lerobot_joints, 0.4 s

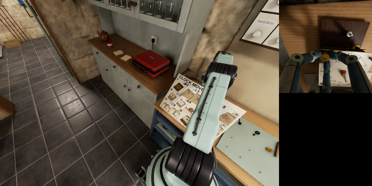R joints 74 65 42 8 72 135, 171 -670 908, 0 1 -100, -85 52 0, 22, tips 0 -21 146, 13 12 145, -14 12 146. Torso joints 281. Base. Camera 32 160 1529, 51 -42 -75, -64 -77 0
{"j1.pos": 74.3, "j2.pos": 65.3, "j3.pos": 41.6, "j4.pos": 7.9, "j5.pos": 71.6, "j6.pos": 134.5, "grip.pos": 15, "thumb_x.pos": 0.0, "thumb_y.pos": -20.8, "thumb_z.pos": 145.8, "index_x.pos": 12.7, "index_y.pos": 11.9, "index_z.pos": 144.7, "middle_x.pos": -13.6, "middle_y.pos": 12.4, "middle_z.pos": 145.7, "t1.pos": 281.0, "forward.pos": 0.0, "left.pos": 0.0, "turn_left.pos": 0.0}

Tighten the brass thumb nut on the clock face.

{"j1.pos": 74.5, "j2.pos": 63.3, "j3.pos": 45.7, "j4.pos": 8.0, "j5.pos": 69.8, "j6.pos": 148.9, "grip.pos": 14, "thumb_x.pos": 0.0, "thumb_y.pos": -20.6, "thumb_z.pos": 145.7, "index_x.pos": 12.2, "index_y.pos": 11.6, "index_z.pos": 144.4, "middle_x.pos": -13.6, "middle_y.pos": 9.9, "middle_z.pos": 144.7, "t1.pos": 281.0, "forward.pos": -0.1, "left.pos": 0.1, "turn_left.pos": 0.0}
